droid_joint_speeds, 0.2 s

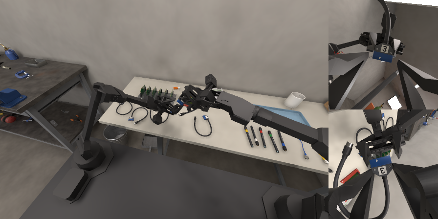R joints 66 13 79 -19 34 79, 338 52 270, 51 67 -54, -18 70 69, 34. L joints 37 32 102 124 110 111, 327 73 250, -37 -69 62, -17 70 69, 55. Camera -128 21 659, 69 18 -71, 26 -97 0

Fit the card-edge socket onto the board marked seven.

[-0.01, 0.06, -0.05, -0.06, 0.02, 0.00, 0.64, -0.27, 0.03, 0.22, -0.23, 0.26, -0.11, 0.16]
